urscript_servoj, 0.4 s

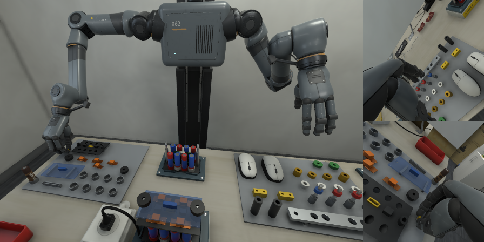R joints -13 95 -38 106 11 -12 83, 440 -485 764, 0 0 -100, 100 -6 0, 1, tips 17 39 123, 24 56 124, 6 57 124, -13 41 60. L joints -2 38 2 139 25 -103 10, 438 346 946, -13 27 -96, -98 11 16, 96, tips 17 13 122, 29 -106 123, 6 -107 125, -18 -107 121. Torso joints 637. Base. Camera 885 37 1190, -85 -10 -52, -11 99 -2
servoj([-0.2236, 1.6662, -0.6674, 1.8446, 0.1956, -0.2052, 1.4558]) # right
rq_move(252) # right
set_thumb([0.017, 0.039, 0.123]) # right
set_index([0.024, 0.056, 0.124]) # right
set_middle([0.006, 0.057, 0.124]) # right
set_ring([-0.013, 0.041, 0.060]) # right
servoj([-0.0430, 0.6588, 0.0347, 2.4221, 0.4443, -1.7984, 0.1793]) # left
rq_move(0) # left
set_thumb([0.017, 0.013, 0.122]) # left
set_index([0.029, -0.106, 0.123]) # left
set_middle([0.006, -0.107, 0.125]) # left
set_ring([-0.018, -0.107, 0.121]) # left
set_torso([0.637])
set_base([0.000, 0.000, 0.0000])

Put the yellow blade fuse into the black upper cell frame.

servoj([-0.3999, 1.7719, -0.4907, 2.0230, 0.1158, -0.3043, 1.6171]) # right
rq_move(255) # right
set_thumb([0.018, 0.047, 0.120]) # right
set_index([0.024, 0.052, 0.123]) # right
set_middle([0.006, 0.054, 0.123]) # right
set_ring([-0.013, 0.042, 0.058]) # right
set_base([0.000, 0.000, 0.0003])
